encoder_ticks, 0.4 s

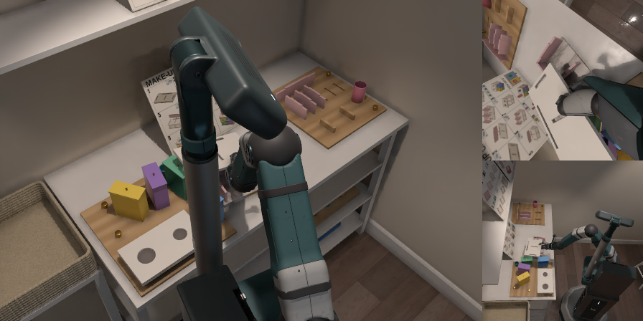R joints -79 40 113 -24 156, 182 637 955, -6 100 -7, 32 -5 -95, 1, tips 28 66 106, 23 87 126, 6 77 125. Torso joints 653. Base. Camera -215 -275 1980, 30 62 -73, 90 -44 0
1148,2504,3328,1778,3823,1,28,66,106,23,87,126,6,77,125,653,0,0,2048

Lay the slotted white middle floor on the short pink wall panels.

1221,2547,3322,1709,3723,0,24,80,92,23,78,127,5,63,122,653,0,0,2048
